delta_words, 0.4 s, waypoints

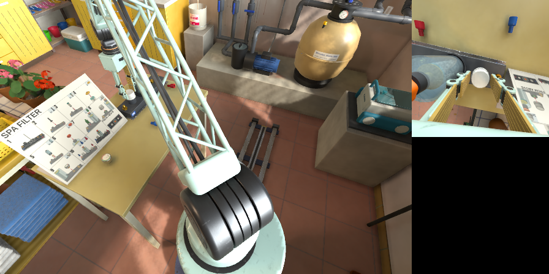R -437 705 895, 0 100 0, -32 0 -95, 61. Base. Camera 1623, 0 78 63, 100 0 0

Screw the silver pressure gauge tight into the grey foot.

R left 5 up 37 near 44 ccw 21 B500500500
